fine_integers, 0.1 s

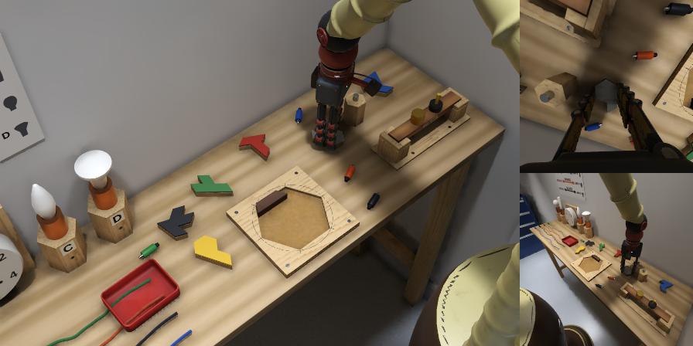R 615 103 30, 0 0 -100, -72 70 0, 43. Camera -242 534 1060, 60 -19 -78, -32 -95 -2
61531,10270,3009,12258,-28915,26,4343

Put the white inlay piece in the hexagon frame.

61539,10260,3266,12263,-28931,16,3443
